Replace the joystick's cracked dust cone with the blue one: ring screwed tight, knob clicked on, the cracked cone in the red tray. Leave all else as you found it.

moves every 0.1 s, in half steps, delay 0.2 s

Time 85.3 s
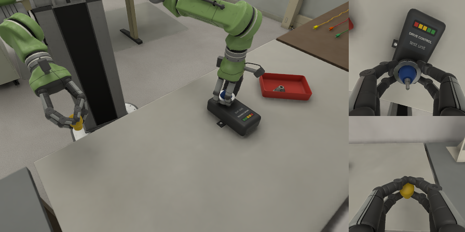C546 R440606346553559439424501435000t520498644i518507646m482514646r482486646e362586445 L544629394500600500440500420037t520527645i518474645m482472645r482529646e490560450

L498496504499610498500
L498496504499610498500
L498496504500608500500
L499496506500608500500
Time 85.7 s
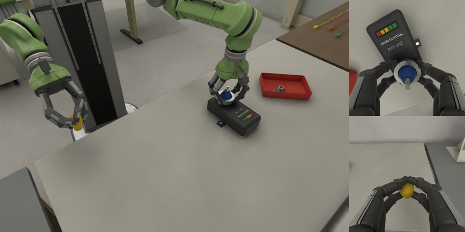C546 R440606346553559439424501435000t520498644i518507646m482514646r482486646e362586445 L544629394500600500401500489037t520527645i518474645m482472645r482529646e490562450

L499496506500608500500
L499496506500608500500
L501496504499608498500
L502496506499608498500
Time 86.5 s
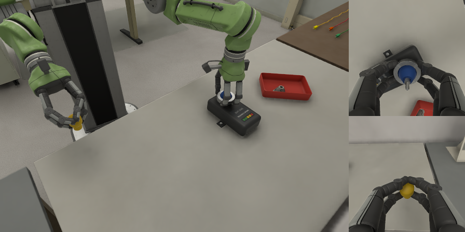C546 R439606346553559439424501435000t520498644i518507646m482514646r482486646e362586445 L543629394500600500495500600037t520527645i518474645m482472645r482529646e490568450

L503496505499548498500
L503496505499536498500
L503496505500528500500
L503496505500520500500
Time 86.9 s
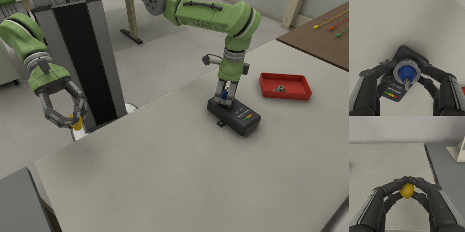C546 R439606346553559439424501435000t520498644i518507646m482514646r482486646e362586445 L543629394500600500539500592037t520526645i518474645m482472645r482529646e490569450

L503496505500510500500
hold
hold
L504496502500522500500t498470487i501545475m501546475r501452474
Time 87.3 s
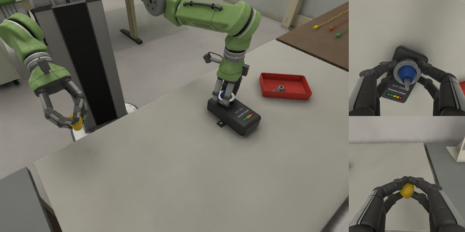C546 R439606346553559439424501435000t520498644i518507646m482514646r482486646e362586445 L543629394500600500551500586037t520526645i518474645m482472645r482529646e490570450

L504496502500546500500i501545475m501546475r501452474
L504496502499548498500i501545475m501546475r501452474
L504496502499540498500t498472488i501545475m501546475r501451474
L504496502500534500500t496474488i502545475m502545476r502453474
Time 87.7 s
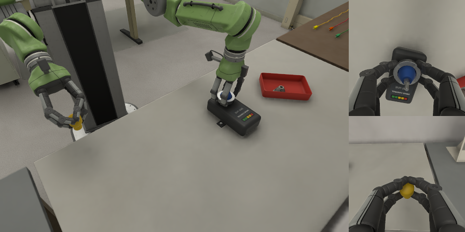C546 R439606346553559439424501435000t520498644i518507646m482514646r482486646e362586445 L543629394500600500566500575035t521524645i518474645m482472645r482529646e490570450

L502496503500530500500t495475489i502544477m502543478r502454476
L503496505500524500500t494477490i502542479m502540479r502456478
Lt494477490i502540480m502539480r502457479
Lt494477491i502540481m503538482r502459481
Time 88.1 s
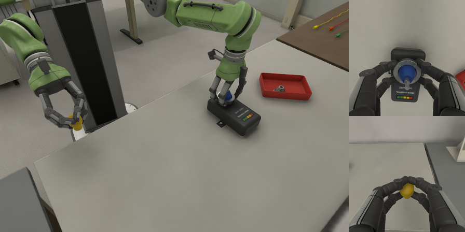C546 R439606346553559439424501435000t520498644i518507646m482514646r482486646e362586445 L543629394500600499575500566035t523524645i518473645m482474645r482528645e490571450

Lt494478491i503541480m503537482r503460481
Lt496482493i502532487m502529488r502469488
Lt498494498i501512497m501511497r501488497
Lt500501500i500500501m500499500r500500501
Li500499500m500499500r500501500
Lt499502500m500499500r500502500
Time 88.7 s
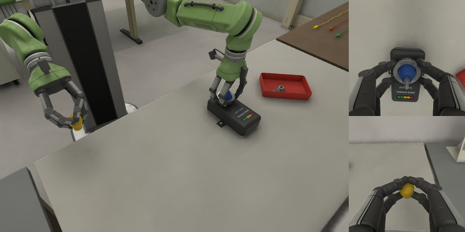C546 R439606346553559439424501435000t520498644i518507646m482514646r482486646e362586445 L544629394500600500577501564039t524525645i518470646m482473646r482529646e490570450

Lt499503500i500501500m500498500r500502500
Lt498507500i500498500m500494500r500506500
Lt497511501i500494500m500490500r500507500
Lt496510501i500494499m500489500
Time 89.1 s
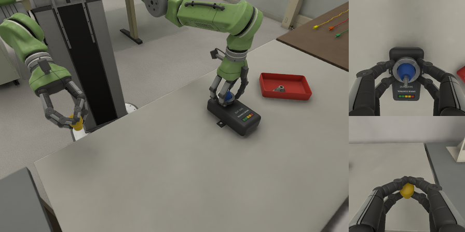C546 R440606346553559439424501435000t520498644i518507646m482514646r482486646e362586445 L544628394500600499579501561045t524528645i518467647m482471646r482530646e490570450

Lt497505501i500496500
R501498502 L498498501i500499500m500498500
R515498507499496498500 L497492500t499500500r500502500
R530498515499492498500 L497480500t499500500m500502500
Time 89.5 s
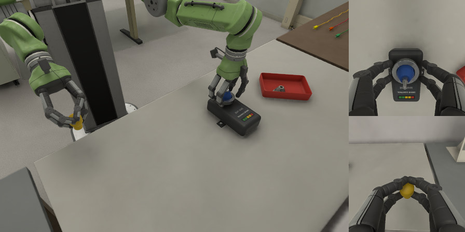C546 R440606346553559439424501435000t520498644i518507646m482514646r482486646e362586445 L544628395500600500580501560060t520538646i518461646m482460646r482536646e490571450

R554498528498488497500 L498458501
R577498539497482495500 L502436503
R590498544497480495500 L516430508
R594494546498478494500t498522486i500462473m500463477r500539476 L532436514
